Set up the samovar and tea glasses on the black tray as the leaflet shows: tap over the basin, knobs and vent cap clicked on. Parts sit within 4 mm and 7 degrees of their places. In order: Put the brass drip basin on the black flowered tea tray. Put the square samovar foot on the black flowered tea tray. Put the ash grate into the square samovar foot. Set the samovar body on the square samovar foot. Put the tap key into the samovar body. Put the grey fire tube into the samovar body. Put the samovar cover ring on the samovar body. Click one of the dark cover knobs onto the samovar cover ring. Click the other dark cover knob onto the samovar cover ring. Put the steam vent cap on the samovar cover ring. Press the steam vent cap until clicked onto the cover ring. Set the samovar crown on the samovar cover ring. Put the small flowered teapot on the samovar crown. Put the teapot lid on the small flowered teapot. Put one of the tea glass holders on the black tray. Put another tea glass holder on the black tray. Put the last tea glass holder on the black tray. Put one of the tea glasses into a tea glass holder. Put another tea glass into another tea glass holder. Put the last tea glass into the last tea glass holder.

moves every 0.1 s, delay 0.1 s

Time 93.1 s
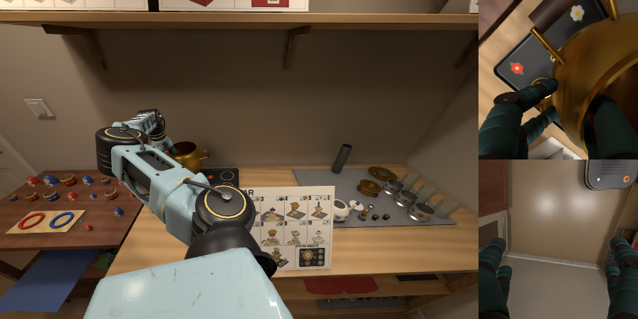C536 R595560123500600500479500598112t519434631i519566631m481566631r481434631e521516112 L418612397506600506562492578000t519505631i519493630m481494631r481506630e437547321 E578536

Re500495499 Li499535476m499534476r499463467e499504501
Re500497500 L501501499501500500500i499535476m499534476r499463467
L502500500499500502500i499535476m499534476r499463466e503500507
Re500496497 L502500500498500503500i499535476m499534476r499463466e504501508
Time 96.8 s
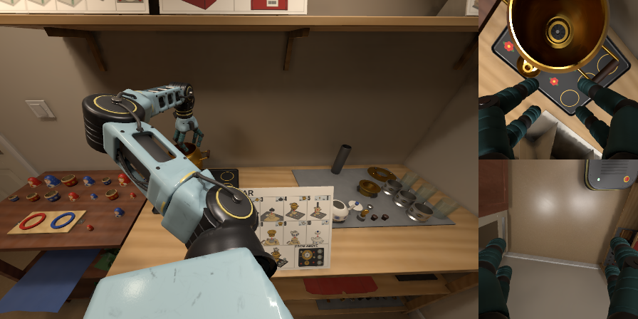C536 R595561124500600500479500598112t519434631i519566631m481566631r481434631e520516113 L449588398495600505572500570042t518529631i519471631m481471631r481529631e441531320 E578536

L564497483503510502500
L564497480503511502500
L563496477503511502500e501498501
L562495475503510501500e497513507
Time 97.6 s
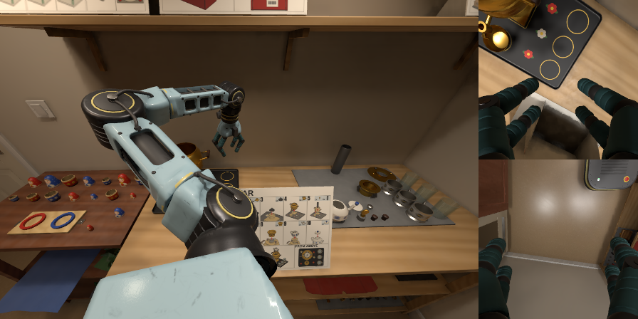C536 R595561124500600500479500598112t519434631i519566631m481566631r481434631e520516113 L492585384491599514585500552042t518529631i519471631m481471631r481529631e442529322 E578536

L558493474503509501500
L552498477503509501500
L542502482503508500500
L526503489502506500500
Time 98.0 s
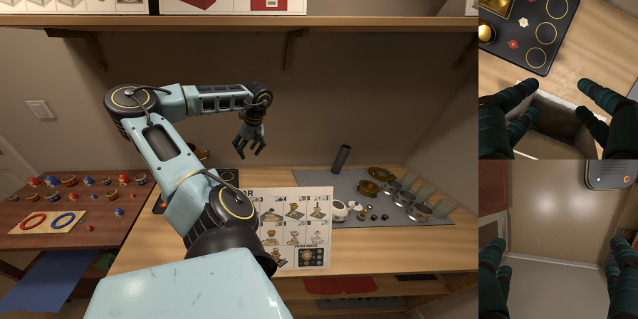C536 R595562124500600500479500598112t519434631i519566631m481566631r481434631e520516113 L511583377491598519590500543042t518529631i519471631m481471631r481529631e448529328 E578536

L512502494
hold
hold
hold
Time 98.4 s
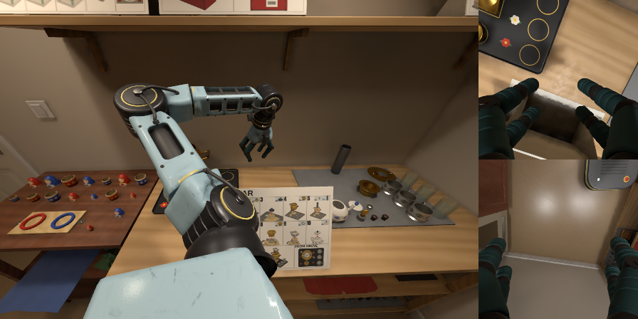C536 R595562124500600500479500598112t519434631i519566631m481566631r481434631e520516113 L515584374491597521592500539042t518529631i519471631m481471631r481529631e451529331 E578536

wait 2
L500500500
L500501501
hold
L500501501
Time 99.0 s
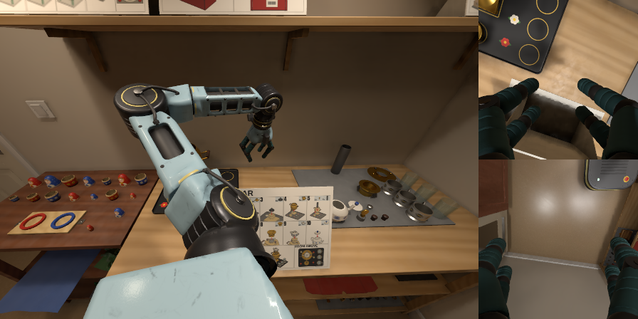C536 R595562124500600500479500598112t519434631i519566631m481566631r481434631e520516113 L516584374492597521592500539042t518529631i519471631m481471631r481529631e451529331 E578536

hold
hold
hold
B504497502
B513491507
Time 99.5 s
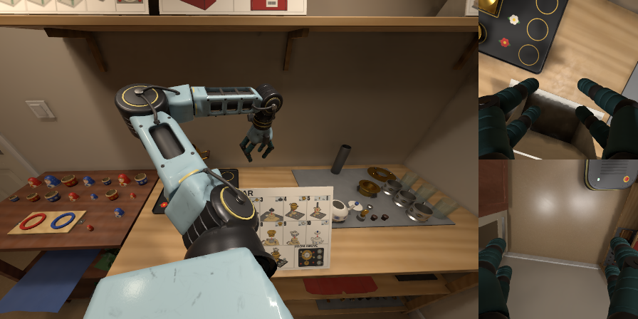C536 R595562124500600500479500598112t519434631i519566631m481566631r481434631e520516113 L516584375492597521592499539042t518529631i519471631m481471631r481529631e451529331 E578536

B524483514
B535476520
B543471524
B548468526
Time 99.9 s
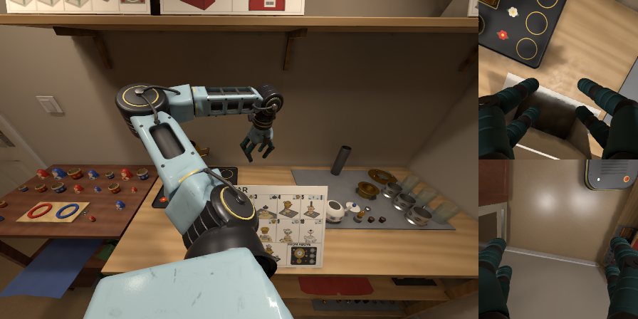C536 R595561123500600500479500598112t519434631i519566631m481566631r481434631e518516113 L517584374492598521592499539042t518529631i519471631m481471631r481529631e451529332 E578536

B550466528
B549467528
B544470525
B537475521
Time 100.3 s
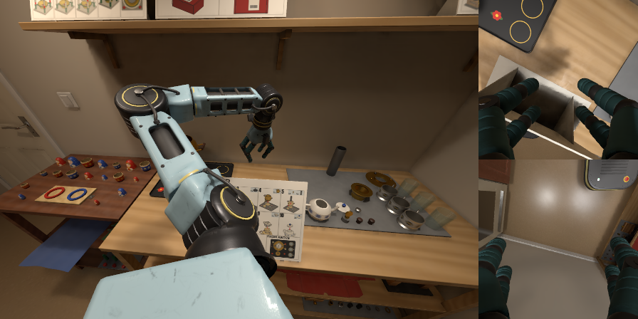C536 R595562124500600500479500598112t519434631i519566631m481566631r481434631e515516114 L516584375492597521592500539042t518529631i519471631m481471631r481529631e449529333 E578536

B528481516
B517488510
hold
hold
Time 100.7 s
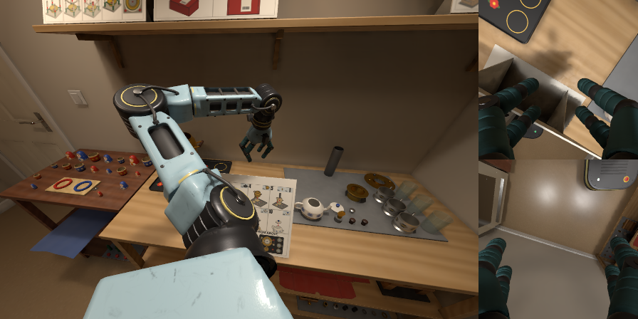C536 R594562124499600500479500598112t519434631i519566631m481566631r481434631e517516113 L515584375491597521592500539042t518529631i519471631m481471631r481529631e448529332 E578536

hold
hold
hold
hold
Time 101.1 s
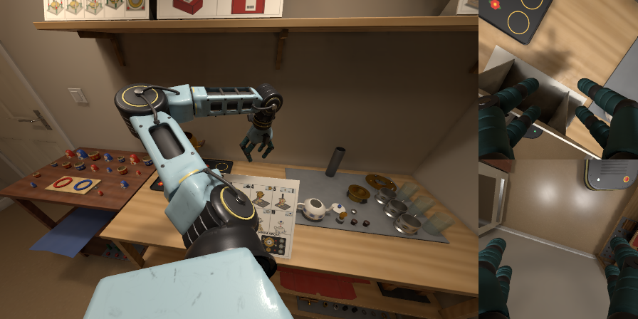C536 R595561124500600500479500598112t519434631i519566631m481566631r481434631e521516112 L516584375492598521592499539042t518529631i519471631m481471631r481529631e452529331 E578536

hold
hold
hold
hold
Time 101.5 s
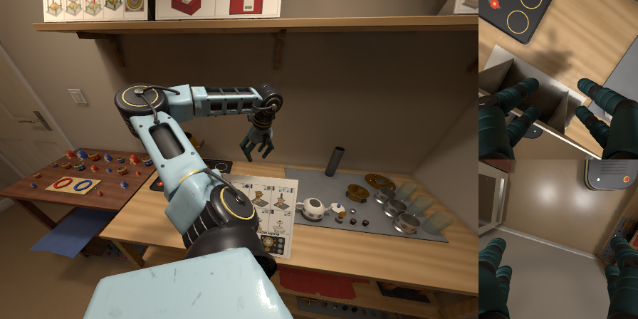C536 R595562124500600500479500598112t519434631i519566631m481566631r481434631e520516113 L516584375492597521592500539042t518529631i519471631m481471631r481529631e451529331 E578536

hold
L510501500501502500500
L522503501502504501500
L537511502503506501500
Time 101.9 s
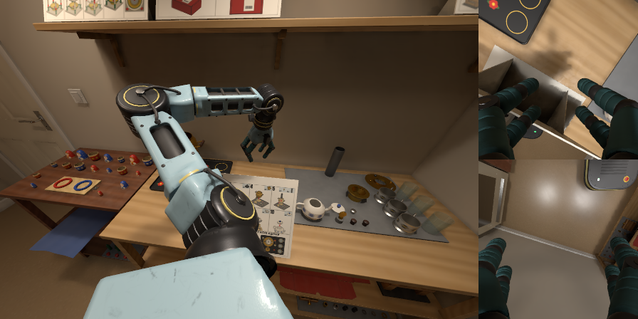C536 R595562124500600500479500598112t519434631i519566631m481566631r481434631e520516113 L517584375492597521592499539042t518529631i519471631m481471631r481529631e451529332 E578536

L548520503503507501500
L555527502503508501500
L559531501504509501500
L560532498504509500500
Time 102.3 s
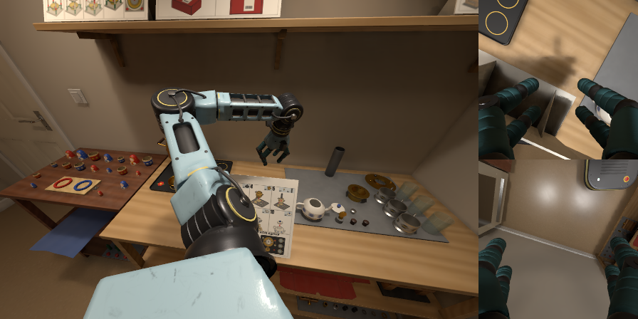C536 R595562124500600500479500598112t519434631i519566631m481566631r481434631e520516113 L531590376491597524595500531042t518529631i519471631m481471631r481529631e463532341 E578536

L561533495504509500500
L561532491505509500500
L560532489505509500500
L560531486505509499500e554565505
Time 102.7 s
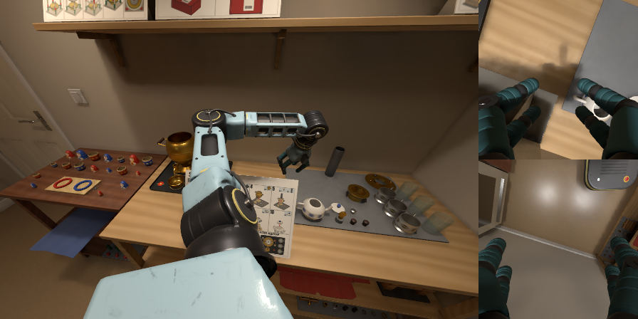C536 R595562124500600500479500598112t519434631i519566631m481566631r481434631e520516113 L555602375493595530598501520042t518529631i519471631m481471631r481529631e480548351 E578536

L559531483505509499500
L559530479505509499500
L558530476505509500500
L557530473505509500500
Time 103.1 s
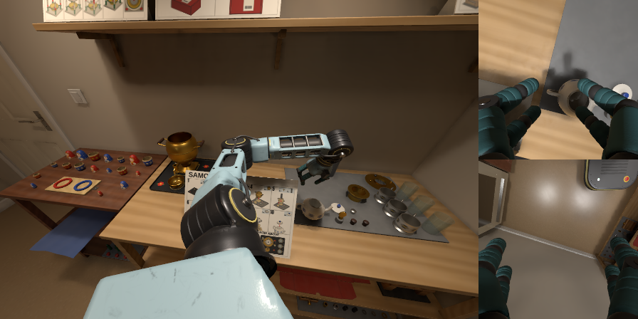C536 R594562124500600500479500598112t519434631i519566631m481566631r481434631e519516112 L575613369496594534600501510042t518529631i519471631m481471631r481529631e498569351 E578536

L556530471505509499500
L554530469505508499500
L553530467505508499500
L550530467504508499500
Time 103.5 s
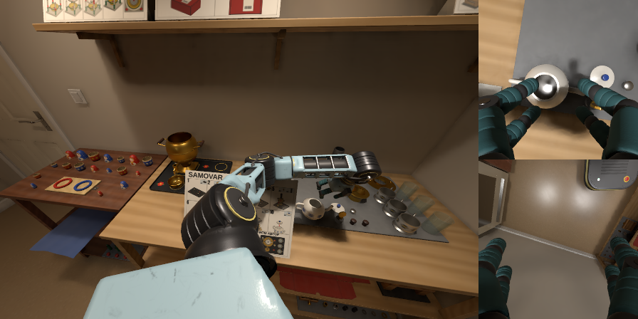C536 R594562124500600500479500598112t519434631i519566631m481566631r481434631e519516113 L594624360499592539600501501042t518529631i519471631m481471631r481529631e516580344 E578536

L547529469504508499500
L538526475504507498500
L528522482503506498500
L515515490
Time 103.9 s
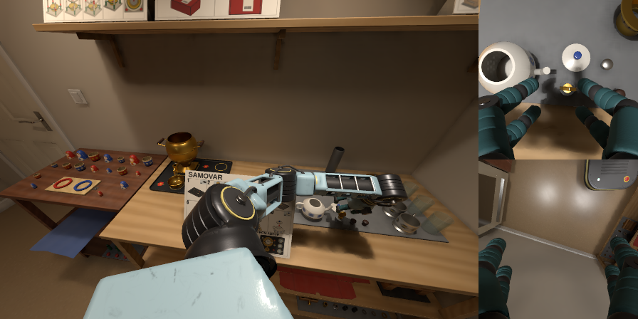C536 R594562124500600500479500598112t519434631i519566631m481566631r481434631e519516113 L609634351502591542600501492042t518529631i519471631m481471631r481529631e530584335 E578536

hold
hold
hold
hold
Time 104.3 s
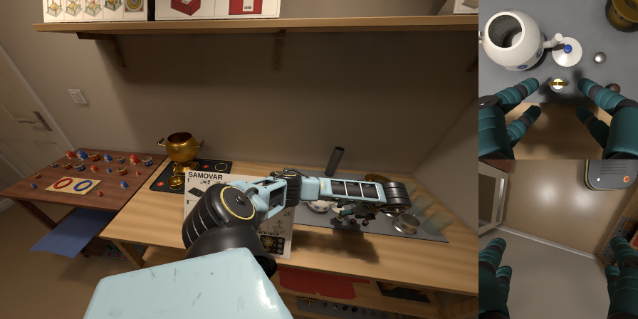C536 R594562124500600500479500598112t519434631i519566631m481566631r481434631e519516113 L612637349504590543600500490042t518529631i519471631m481471631r481529631e533585332 E578536

L499510500500502500500
L499521500500503499500
L499532500500503499500
L498536501
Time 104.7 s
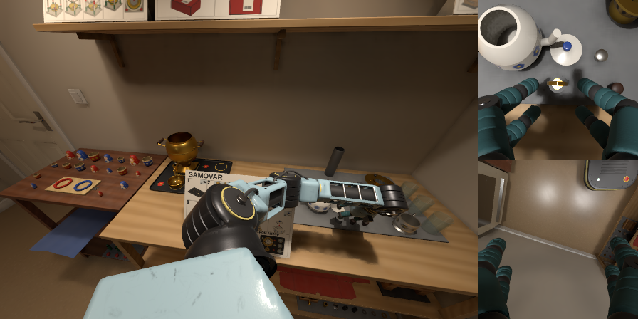C536 R594562124500600500479500598112t519434631i519566631m481566631r481434631e519516113 L612641349505590543599500488042t518529631i519471631m481471631r481529631e533586331 E578536

L498534501
L498529501
L499518500
hold
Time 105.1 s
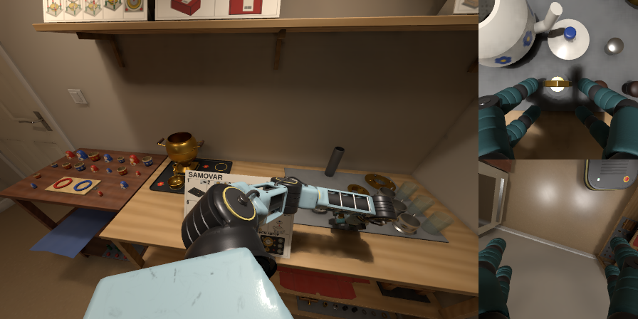C536 R594562124500600500479500598112t519434631i519566631m481566631r481434631e519516113 L612652349506590543599500487042t518529631i519471631m481471631r481529631e533590329 E578536

hold
Lt500495500i500504500m500505500r500495500
hold
Lt500495500i500504500m500505500
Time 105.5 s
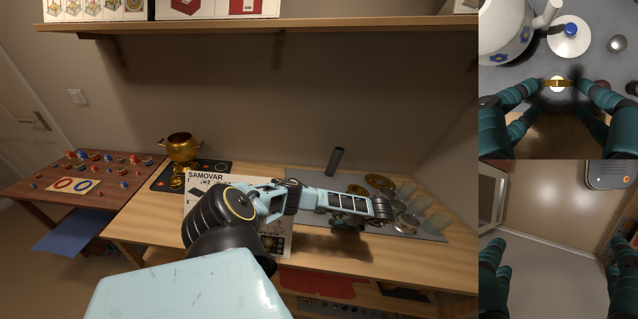C536 R594562124500600500479500598112t519434631i519566631m481566631r481434631e519516113 L612654349506590543599499487038t518527631i519472631m481473631r481527631e533590328 E578536

Lt500495500i500504500m500505500r500495500
Lt500495500i500504500m500505500r500495500
Lt500495500i500504500m500505500
Lt500495500i500504500m500505500r500495500
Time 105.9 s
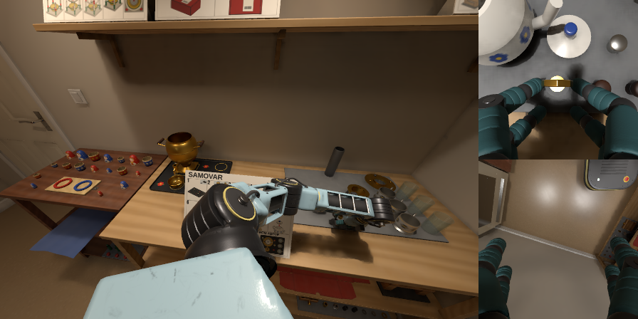C536 R594562124500600500479500598112t519434631i519566631m481566631r481434631e519516113 L612654349506590543599499487028t518521631i519477631m481479631r481522631e533590328 E578536

Lt500495500i500504500m500505500r500495500
Lt500495500i500504500m500505500
Lt500495500i500504500m500505500r500495500
Lt500495500i500504500m500505500r500496500
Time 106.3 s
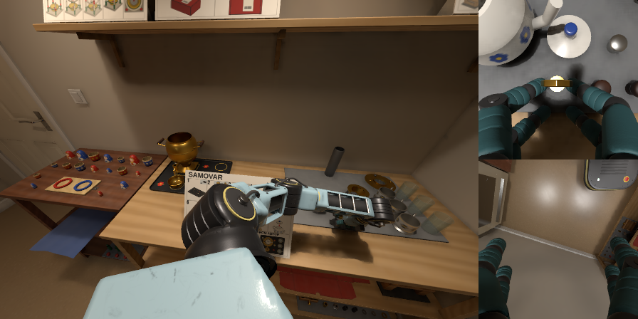C536 R594562124500600500479500598112t519434631i519566631m481566631r481434631e519516113 L612654349506590543599499487018t518515631i519481631m481484631r481517631e533590328 E578536

Lt500499500i500499500m500505500r500496500
Li500499500m500505500r500496500
Lm500505500r500496500
Lm500505500r500496500
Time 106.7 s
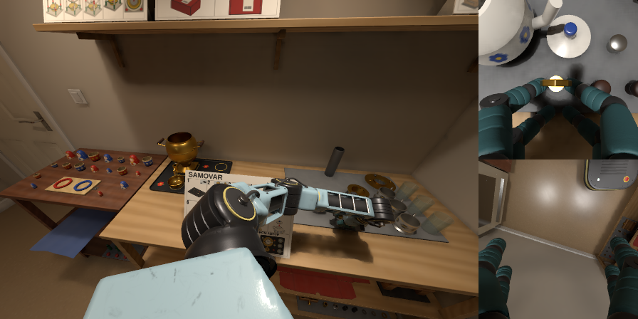C536 R594562124500600500479500598112t519434631i519566631m481566631r481434631e519516113 L612654349506590543599499487017t518514632i519481631m481489631r481512631e533590328 E578536

Lm500505500r500495500
Lm500504500
Lm500503500r500495500
Lt500496499i500504499m500504499r500497499
Lt500490496i500513496m500512494r500488494
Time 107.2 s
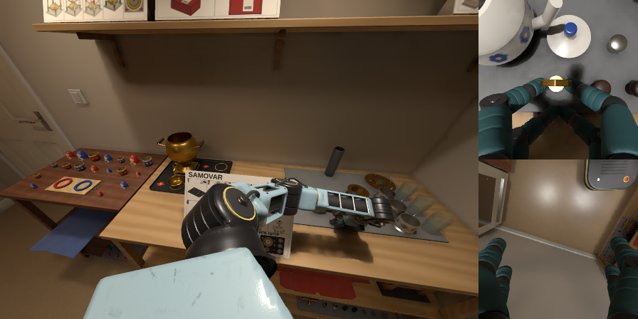C536 R594562124500600500479500598112t519434631i519566631m481566631r481434631e519516113 L612654349506590543599499487017t518514632i519480631m481494631r481508631e533590328 E578536

Lt500487494i500518493m500517490r500484491
Lt500491496i500513495m500513493r500488493
L498498500t500491496i500513495r500488494
L498491500t500493497i500511496m500510495r500490495
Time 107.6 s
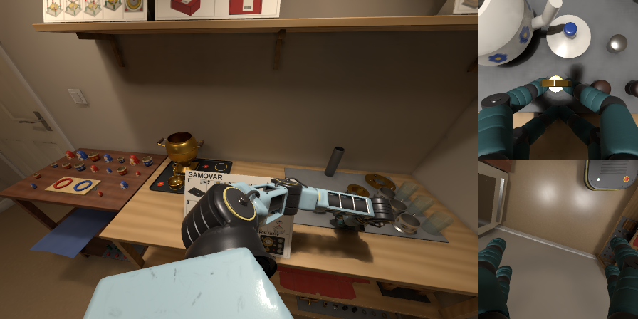C536 R594562124500600500479500598112t519434631i519566631m481566631r481434631e519516113 L612654349506590543599499487012t518511630i519483631m481496631r481507630e533590328 E578536

L499483500t500493498r500490496
L499477500
L499475500
L499482500
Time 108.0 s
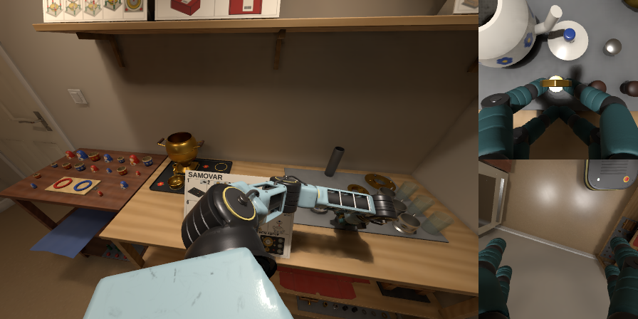C536 R594562124500600500479500598112t519434631i519566631m481566631r481434631e519516113 L612649349506590543599499487013t518512631i519483631m481495631r481507631e532589330 E578536

L499490501t500491496i500512496m500511494r500489494
Lt500490496i500514495m500514493r500486493
Lt500488495i500517494m500516492r500484492
Lt500487494i500519492m500518490r500482490
